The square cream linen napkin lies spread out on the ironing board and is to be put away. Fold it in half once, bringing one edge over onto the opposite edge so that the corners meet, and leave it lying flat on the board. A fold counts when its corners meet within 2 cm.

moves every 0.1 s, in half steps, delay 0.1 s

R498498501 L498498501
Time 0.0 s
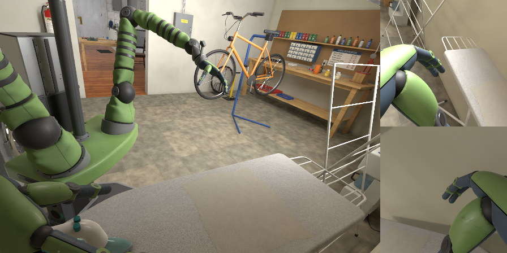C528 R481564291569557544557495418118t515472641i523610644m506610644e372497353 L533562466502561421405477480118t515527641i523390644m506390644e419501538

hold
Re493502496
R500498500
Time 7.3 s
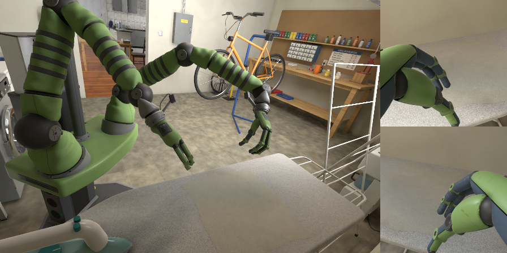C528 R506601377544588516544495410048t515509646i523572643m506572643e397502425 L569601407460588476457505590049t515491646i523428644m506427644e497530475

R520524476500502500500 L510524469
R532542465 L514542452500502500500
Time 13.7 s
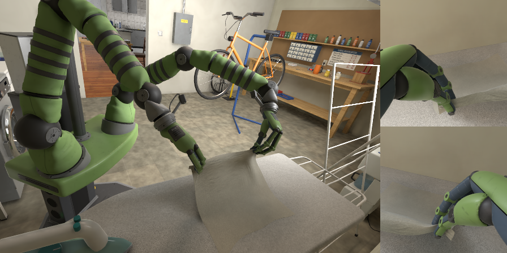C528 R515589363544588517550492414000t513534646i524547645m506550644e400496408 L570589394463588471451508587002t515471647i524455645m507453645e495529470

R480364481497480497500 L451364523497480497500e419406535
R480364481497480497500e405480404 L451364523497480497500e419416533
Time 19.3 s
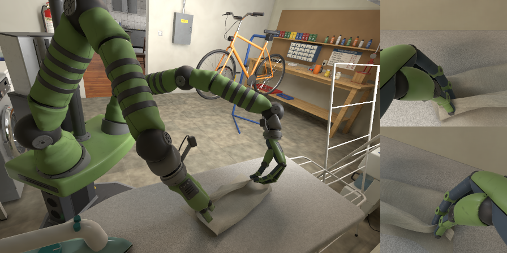C528 R520616344525586543563519425000t513534646i524547645m506550644e434504388 L573616378453587482437481575002t515471647i524455644m507453645e500551450

R494506507
L495502503
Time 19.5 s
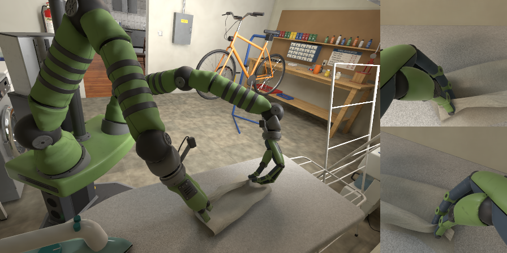C528 R519616344524586544563521425000t513534646i524547645m506550644e434504389 L572616379452586484437480575002t515471647i524455644m507453645e500551450

R498500501
hold
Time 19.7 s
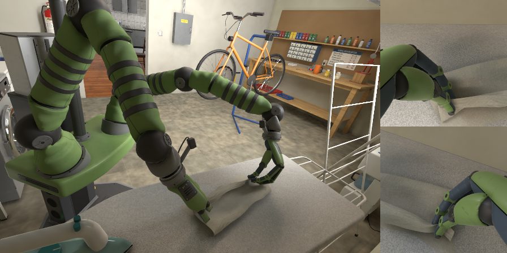C528 R519617345524586544563521425000t513534646i524547645m506550644e435504389 L572617379452586484438479575002t515471647i524455644m507453645e500552450

hold
hold
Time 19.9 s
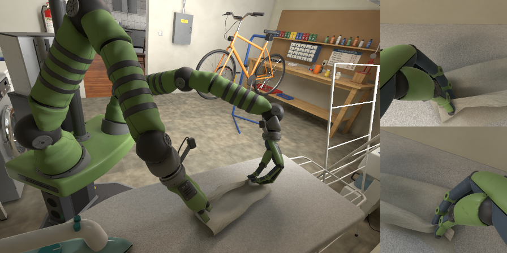C528 R519617345524586544563521425000t513534646i524547645m506550644e435504389 L572617379452586484438479575002t515471647i524455644m507453645e500552450

hold
hold
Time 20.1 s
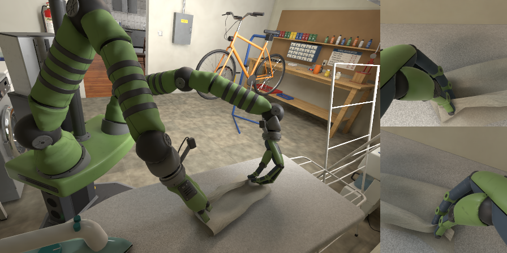C528 R519617345524586544563521425000t513534646i524547645m506550644e435504389 L572617379452586484438479575002t515471647i524455644m507453645e500552450

L500498500
hold
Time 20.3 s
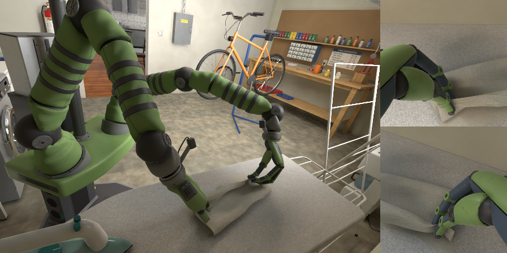C528 R519617345524586544563521425000t513534646i524547645m506550644e435504389 L572617379452586484438479575002t515471647i524455644m507453645e500552450

hold
L498500501
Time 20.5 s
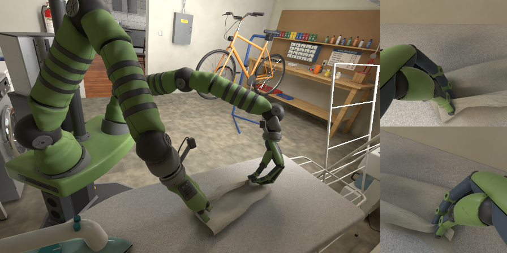C528 R519617345524586544563521425000t513534646i524547645m506550644e435504389 L572617379452586484438479575002t515471647i524455644m507453645e500552450

hold
hold
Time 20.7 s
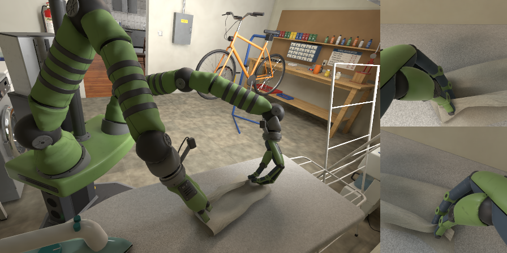C528 R519617345524586544563521425000t513534646i524547645m506550644e435504389 L572617379452586484438479575002t515471647i524455644m507453645e500552450

R497498503t502506500i498495498m500498499 Lt500494500i499503498m499502498
Rt502496501i499505499m500506499 L495496503t500502500i500494499m500493499
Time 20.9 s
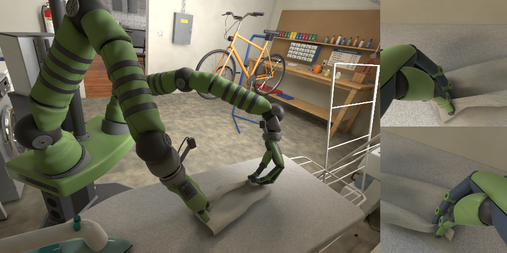C528 R519617345524586544563521425000t513534646i524547645m506550644e435504389 L572617379452586484438479575002t515471647i524455644m507453645e500552450

R495496505t501484501i500517500m500515500 L495496505t500512500i501481500m500484499
R495496505t501478500i501522499m500517500 L494496507t500517500i501478500m500480500
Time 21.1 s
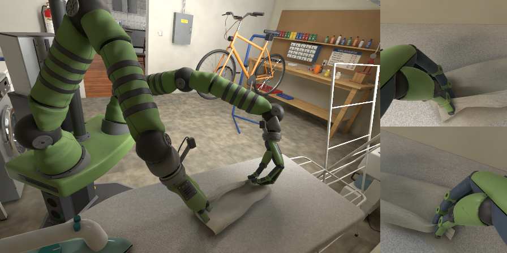C528 R519617345524586544563521425011t515529647i524553644m506557643e434504389 L572617379452586484438479575013t515475647i524447644m506446643e500551450

R494496507i499517500m500513500 L492496506i499483500m500484500
R494496509499500498500 L492494508
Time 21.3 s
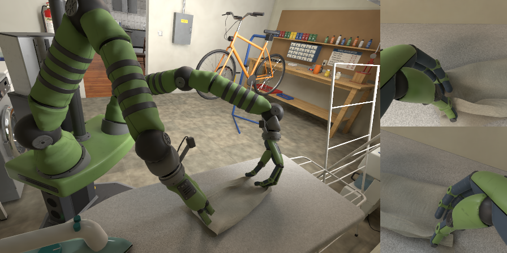C528 R519616345524586544563521425034t515517647i524566644m506566644e434504389 L572617379452586484438479575034t515484647i524435644m506435644e500551450

R491494512492500492500i499502500e487494509 L494482509499500498500i499497500m500497500
R488492514483500485500e483492527 L496468509497498495500
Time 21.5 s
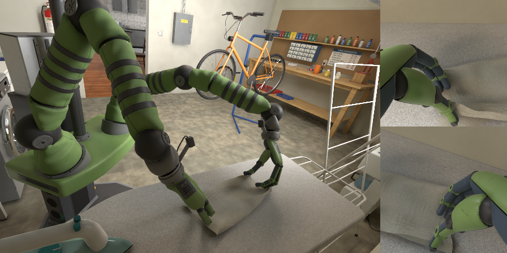C528 R518616346524586544563521425041t515513646i523570644m506570644e434503389 L571616380452586484438479575042t515488647i523431644m506430643e500550450

R485486519476500480500t500498500e480496555 L493448519493498494500t500501500
R483482518470500478500 L492432533490500491500
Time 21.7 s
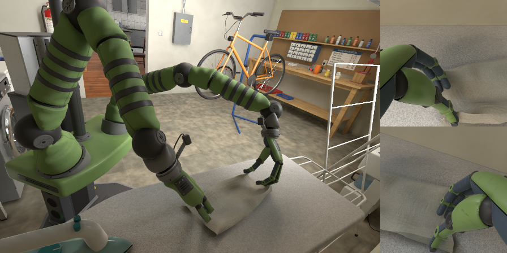C528 R518616347530587538564512424042t515513646i523570644m506570644e431502393 L571613380454587483437481575043t515488647i523430644m506430643e498545452

R489486512469500476500 L488420557488500491500
R500494500469500476500 L485414575486500488500
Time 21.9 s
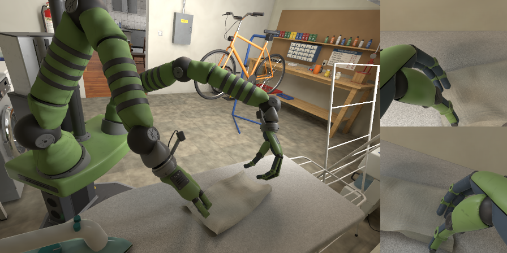C528 R517615348534588533564504424043t515512646i523570644m506570644e430502396 L571608383455587480437484576044t515488647i523430644m506430643e497542453

R510506486472500479500 L483418593488500491500
R516514479478500482500 L480426602488500491500
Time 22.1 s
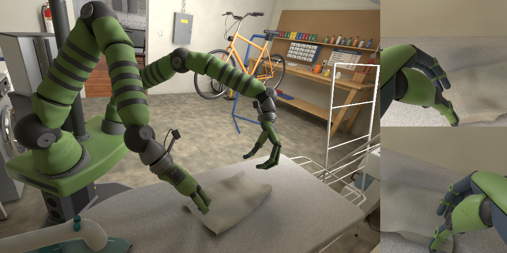C528 R518615347541588523564490424044t515511646i523570644m506570644e436510413 L569600391459588476436491576044t515489647i523430644m506430644e492530462

R517520475 L479434608490500491500
R516524479 L479442608492500492500
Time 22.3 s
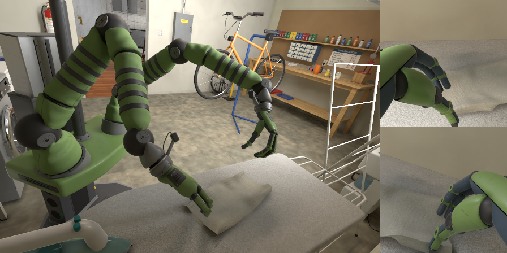C528 R519616345544587520564485425044t515511646i523570644m506570644e438513416 L568595397460588474436494576044t515489647i523430644m506430644e491527466

R513520483 L481452598493500494500
R507512489 L483464582495502497500e476464554
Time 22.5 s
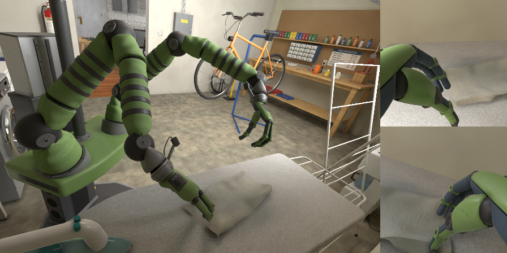C528 R521618343546587519564483425044t515511646i523570644m506570644e444517417 L566590408463588471435498576044t515489647i523430644m506430643e486518477

R501494494502500500500 L489476553
R496476499503500503500
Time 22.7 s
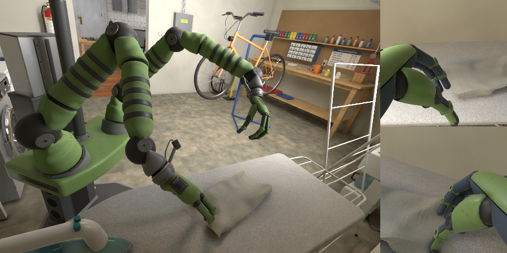C528 R521619342546587519564483425044t515511646i523570644m506570644e445518417 L565588413464588470436500577044t515489647i523430644m506430643e485516479

R485450502505500503500e443448471 L496494507500500500500
R469430507509500506500e409424459 L498498501
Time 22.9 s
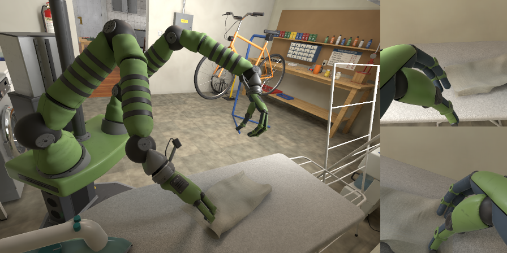C528 R521616343544587520564485424044t515511646i523570644m506570644e442514414 L565587415464588470436500577044t515489647i523430644m506430643e484515481

R447414513511500507500
R427408521510500509500
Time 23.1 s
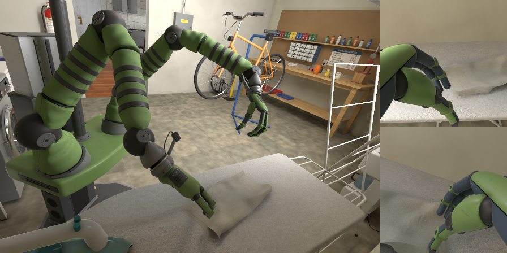C528 R517609344543588522564488424044t515511646i523570644m506570644e432507410 L565587415464588470436500577044t515489647i523430644m506430643e483515481

R409412526510500509500e313410430
R398420530510500509500e325440466
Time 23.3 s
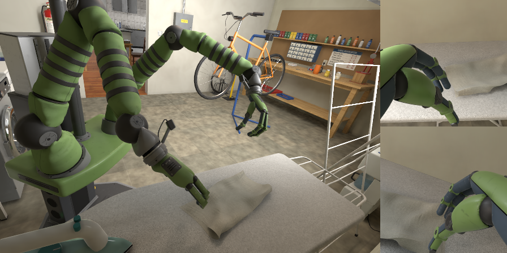C528 R512603345541588524564491424044t515511646i523570644m506570644e425502407 L565587415464588470436500577044t515489647i523430644m506430643e484515481

R391430530508500508500e361476527
R391436532508500508500e395504579
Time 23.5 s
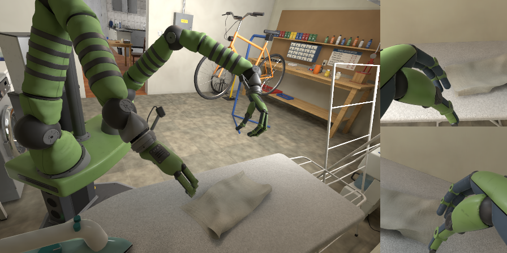C528 R501595348539588527564495424044t515511646i523570644m506570644e403495404 L565587415464588470436500577044t515489647i523430644m506430643e484515481

R400444530e426518599
R415456528507500506500e448524592
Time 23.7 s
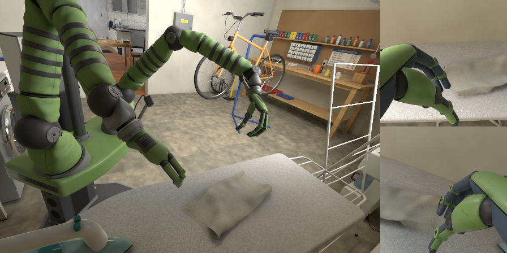C528 R495591350538588528564497423044t515511646i523570644m506570644e399495407 L565587415464588470436500577044t515489647i523430644m506430644e484515481

R444472517e472518563
R471486509
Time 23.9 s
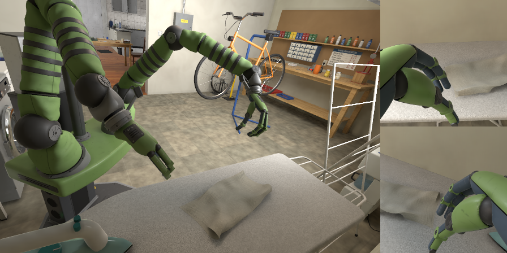C528 R488588352537588530564499423044t515511646i523570644m506570644e393497415 L565587415464588470436500577044t515489647i523430644m506430643e484515481

hold
hold
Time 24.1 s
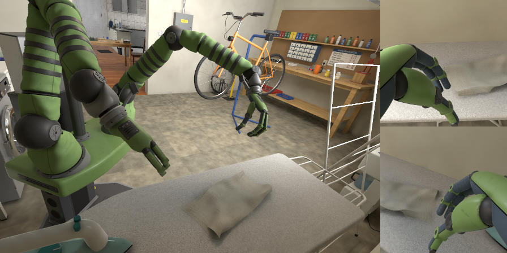C528 R486587353536588530564500423044t515511646i523570644m506570644e392498419 L565587415464588470436500577044t515489647i523430644m506430644e484515481

hold
R520508495495500497500 L494506482495500495500
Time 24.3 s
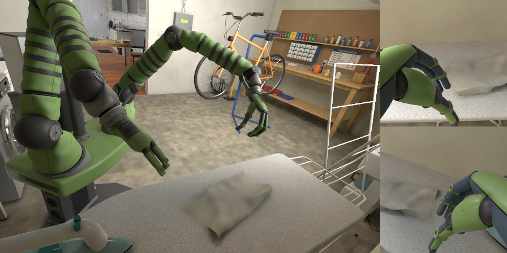C528 R486587353536588530564500423044t515511646i523570644m506570644e392498419 L565587415464588470436500577044t515489647i523430644m506430643e484515481

R542518488490500491500 L491516463492500492500
R564528485486500488500e527478433 L487526445486500488500
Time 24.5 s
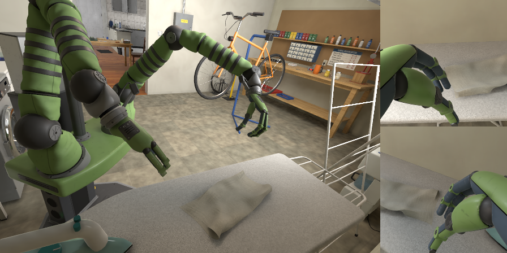C528 R487587353537588529564499424044t515511646i523570644m506570644e392498419 L565588414465588469436501577044t515489647i523430644m506430644e484515481

R570532483485500488500e568498474 L485530436485500488500
R575534482483500485500e618528532 L484534434481500485500
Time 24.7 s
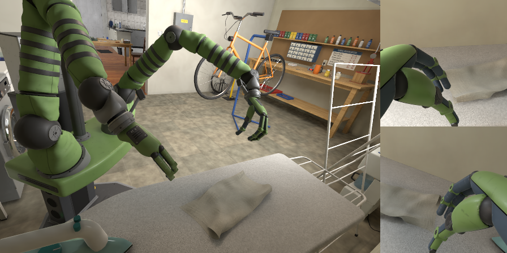C528 R493590351540588526564493424044t515511646i523570644m506570644e393496412 L564590408468588466436506577044t515489647i523430644m506430644e484515480

R582540479478500482500e659566580 L482542432478500482500
R588550479476500480500e676588588 L481550427476500482500
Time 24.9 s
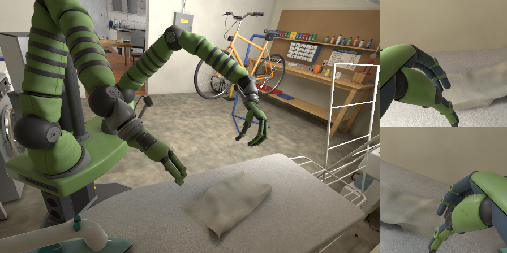C528 R500593349543588522564488424044t515511646i523570644m506570644e401497413 L563593403471588461436513576044t515489647i523430644m506430644e484515480

R591562476478502482500e674598569 L482560423479500484500
R589572475485502486500e661596539 L484570424486500488500
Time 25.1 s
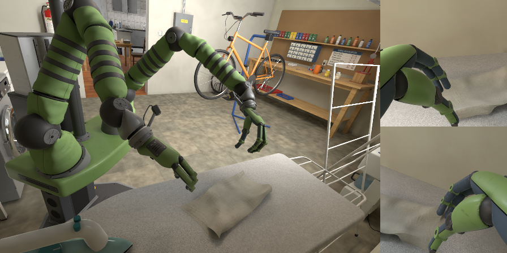C528 R508597348548587516563479426044t515511646i523570644m506570644e415504421 L562597396476586455438522575044t515489647i523430644m506430644e485516481

R569576478e633586519 L487572437
R547572485e603574508 L490570456
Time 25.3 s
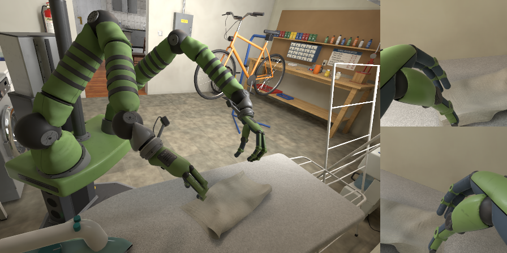C528 R517605345551585511562473426044t515511646i523570644m506570644e434515426 L561605388479585452438527574044t515489647i523430644m506430644e489520480

R522560493e573556506 L498556475
R507546498e550544505 L504544483
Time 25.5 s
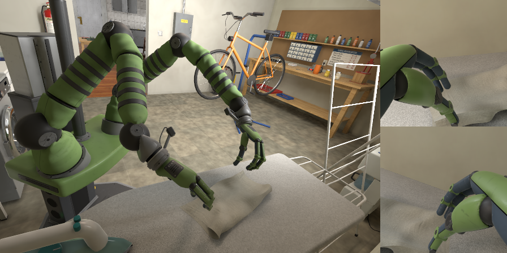C528 R520610344551585511562472426044t515511646i523570644m506570644e438518426 L561609386479585452439527574044t515489647i523430644m506430644e490521479

R500538500e536534505 L515532483
R498532500e530530503 L518526480
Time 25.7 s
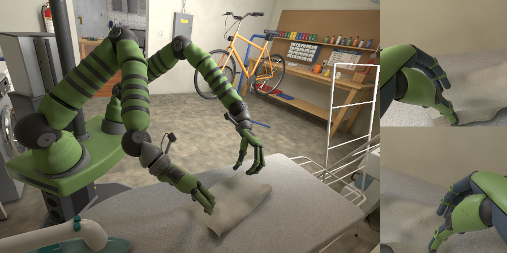C528 R520614344552585511562472426044t515511646i523570644m506570644e443522427 L562613385480585451438527574044t515489647i523430644m506430644e492524478

R498524500e522522502 L519522480
R498518500e518518501 L519520480
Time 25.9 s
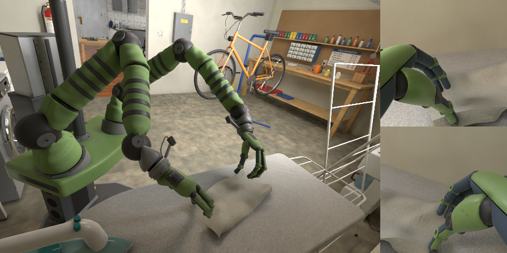C528 R520617344552585511562472426044t515511646i523570644m506570644e446525428 L564616383479585452439527574044t515489647i523430644m506430644e495527475

R498514500e515514500 L518518484
R498508500e510510501 L518514486
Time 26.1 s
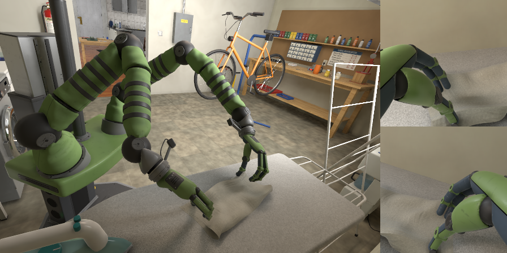C528 R520618344552585511562472426044t515511646i523570644m506570644e447526428 L565617382479585452439527574044t515489647i523430644m506430644e495528474

R496504499 L517510492
R494502499 L514506495
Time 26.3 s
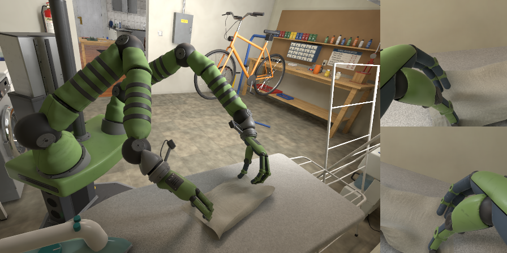C528 R520619344552585512562472426044t515512646i523570644m506570644e448527428 L567619380479585452439527574044t515489647i523430644m506430644e497531472

R492502498 L513504499
R491500496 L512502501
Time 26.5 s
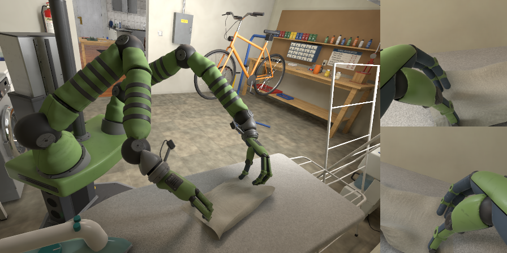C528 R520619344552585512562472426043t516512646i523570644m506570644e448527428 L568619380479585451439527574044t516489647i523430644m506430644e497532472

R493496496 L508498502
R495492497 L503492503
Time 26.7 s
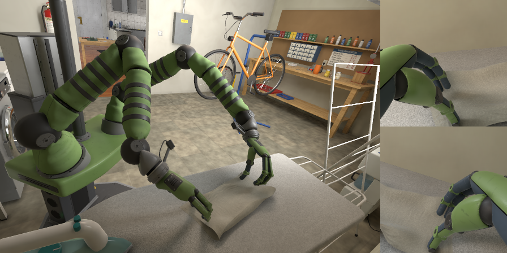C528 R519619343552585512562472426043t516512647i523570644m506570644e448527427 L569619380479585451438527574044t516489647i523430644m506430644e498533471

R496480499501500502500t498499499 L501482502502500500500t498499499
R494466500505500505500 L499468504505500503500t498499499
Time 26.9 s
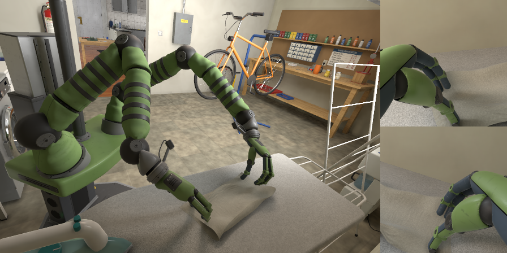C528 R519618343552585512562473426043t515512646i523570644m506570644e447526427 L570618380479585452438527574044t515489646i523430644m506430644e498532471

R484446504508500508500e439428464 L497446512509500506500
R473430508514500510500t500499500e409406450 L496428524512500509500t500501500
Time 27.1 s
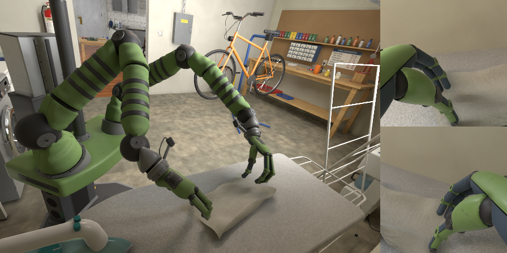C528 R519616343550585513562475426042t515513646i523570644m506570644e445523426 L570616381478585453438525574042t514487646i523430644m506430644e497532471

R453416513515500512500e372388435 L494416548515500512500
R434410516517500513500e337382418 L492412566517500515500
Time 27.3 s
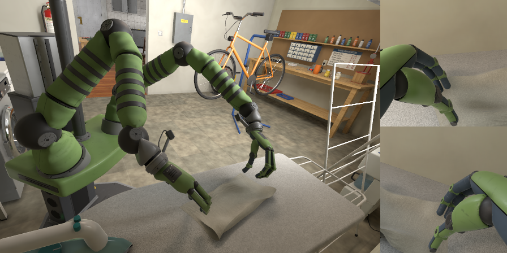C528 R515608345547587517563481425043t515512646i523570644m506570644e434511420 L569608384475587457437520575043t514488646i523430644m506430644e493527470

R418416521515500514500e318392411 L490414582517500515500
R410426523515498512500e318416419 L490422590515500512500
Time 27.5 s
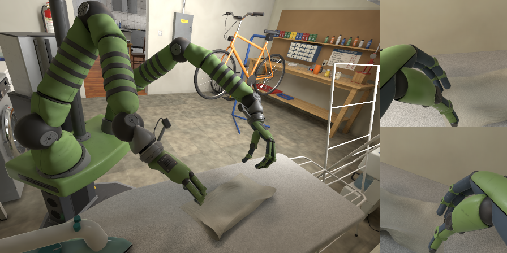C528 R509601346544587521563487424043t515512646i523570644m506570644e419502413 L568601391471587461437513576043t514488646i523430644m506430644e490524471

R405434525514498512500e341448458 L490430598514500512500
R400440526512500511500e383486524 L488436604514500510500
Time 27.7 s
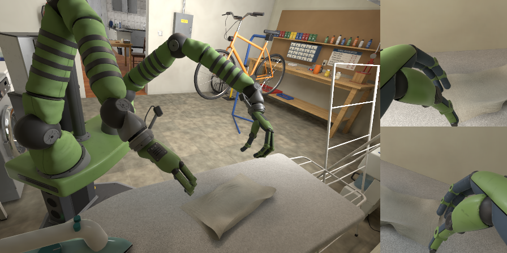C528 R501595348541588525564492424043t515512646i523570644m506570644e404496407 L567595399468588464436508576043t514488646i523430644m506430644e487520474

R407448526510500511500e421510569 L488446598512500509500
R417458525508500508500e452524585 L489456586511500507500
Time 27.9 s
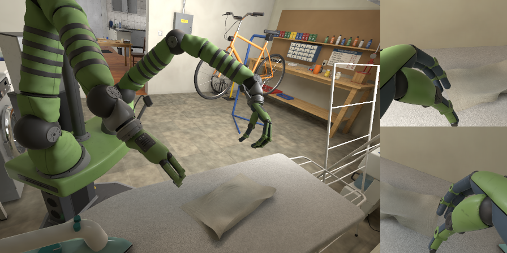C528 R495591350539588527564495423043t515512646i523570644m506570644e399495408 L566591405467588467436504577043t514488646i523430644m506430644e486519476

R442474518507500506500e474520562 L492472558
R467486510 L495484530
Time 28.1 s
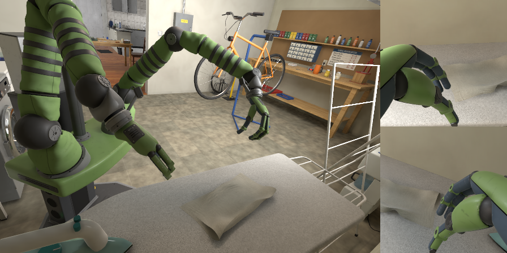C528 R487587352537588530564499423043t515512646i523570644m506570644e392498418 L565587414465588470436501577043t514488646i523430644m506430644e484515480

L496494509
hold
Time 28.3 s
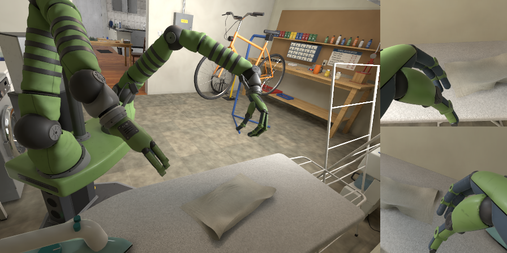C528 R486587353537588530564500423043t515512646i523570644m506570644e392499420 L565587415464588470436500577043t514488646i523430644m506430644e483515480

hold
hold
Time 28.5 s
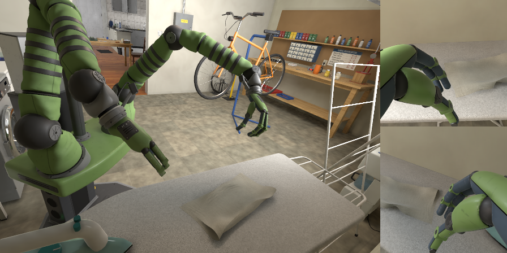C528 R486587353536588530564500423043t515512646i523570644m506570644e392499420 L565587415464588470436500577043t514488646i523430644m506430644e483515480

hold
hold
